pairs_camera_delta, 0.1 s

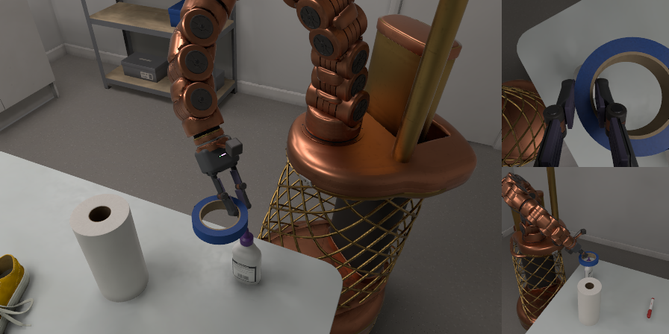R -27 79 786, 38 92 13, -79 39 -47, 20. Camera 1534, 1 -76 -65

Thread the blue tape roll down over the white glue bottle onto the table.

position x=+34 y=-16 z=+19 rotation rx=+0.2 ry=-4.8 rz=-4.8 grip=-20
